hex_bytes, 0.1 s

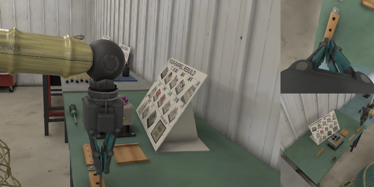R -71 311 549, -1 100 0, 95 0 30, 3. Base. Camera 413, 1 26 97, 100 -6 0

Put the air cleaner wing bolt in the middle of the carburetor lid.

811805765800800800FFE800800800
